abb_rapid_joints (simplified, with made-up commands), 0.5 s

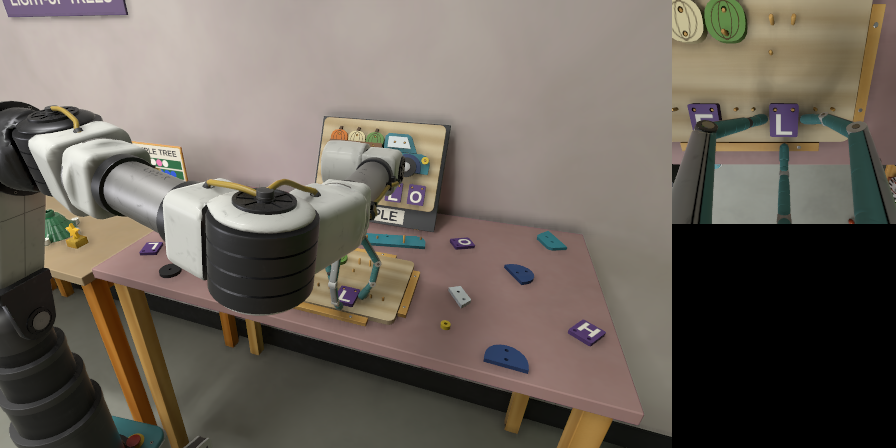R joints 101 118 -102 111 -95 84 -58, 247 -565 27, 0 0 -100, -62 -79 0, 54, tips 0 -35 200, 30 18 200, -26 15 199. Torso joints 293. Base. Camera -399 -701 546, 86 20 -47, 22 -97 -1
MoveAbsJ [100.5,118.4,-102.1,111.5,-95.2,84.4,-58.1], v10, fine, tool0;
g_MoveTo 53.6;
Set_thumb [0.0,-34.9,199.7];
Set_index [29.9,18.0,199.5];
Set_middle [-25.7,15.2,198.6];
Set_torso [292.7];
Set_base [0.0,0.0,0.0];

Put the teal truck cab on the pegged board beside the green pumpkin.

MoveAbsJ [101.6,118.7,-95.0,112.3,-92.7,92.0,-58.2], v100, fine, tool0;
g_MoveTo 59.6;
Set_thumb [0.0,-36.6,199.7];
Set_index [31.6,18.4,199.5];
Set_middle [-30.8,18.1,199.3];
Set_base [0.1,0.0,0.0];
